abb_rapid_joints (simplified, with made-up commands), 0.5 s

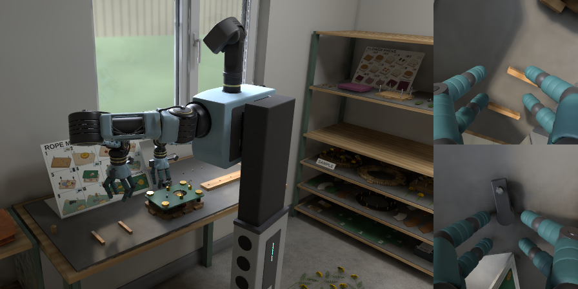R joints 42 16 -61 76 -137 88 68, 480 -76 30, 0 0 -100, -94 34 0, 33, tips 19 -24 131, 19 25 131, -19 24 131, -19 -24 131. L joints 99 62 -124 123 -102 65 -102, 378 239 125, 1 0 -100, -96 -27 0, 41, tips 19 29 131, 19 -29 131, -19 -29 131, -19 29 131. Torso joints 763. Base. Camera -686 1075 820, 56 -76 -34, -79 -61 4
T_ROB_R: MoveAbsJ [42.0,16.4,-60.6,76.3,-136.8,88.3,67.9], v10, fine, tool0;
T_ROB_R: g_MoveTo 33.0;
T_ROB_R: Set_thumb [18.6,-24.4,130.8];
T_ROB_R: Set_index [18.6,24.8,131.1];
T_ROB_R: Set_middle [-18.6,24.0,130.9];
T_ROB_R: Set_ring [-18.6,-23.9,130.6];
T_ROB_L: MoveAbsJ [98.6,62.2,-124.2,122.5,-101.9,65.2,-102.4], v10, fine, tool0;
T_ROB_L: g_MoveTo 41.4;
T_ROB_L: Set_thumb [18.8,28.7,131.3];
T_ROB_L: Set_index [18.6,-28.9,130.9];
T_ROB_L: Set_middle [-18.6,-28.7,130.9];
T_ROB_L: Set_ring [-18.6,28.5,130.7];
Set_torso [762.6];
Set_base [0.0,0.0,0.0];

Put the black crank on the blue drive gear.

T_ROB_R: MoveAbsJ [42.0,16.4,-60.6,76.3,-136.8,88.2,67.9], v10, fine, tool0;
T_ROB_R: g_MoveTo 0.9;
T_ROB_R: Set_thumb [18.6,-14.9,130.0];
T_ROB_R: Set_index [18.6,12.8,129.4];
T_ROB_R: Set_middle [-18.6,13.6,130.1];
T_ROB_R: Set_ring [-18.6,-13.4,129.8];
T_ROB_L: Set_index [18.6,-28.8,130.9];
T_ROB_L: Set_middle [-18.6,-27.9,131.3];
T_ROB_L: Set_ring [-18.6,28.8,130.6];
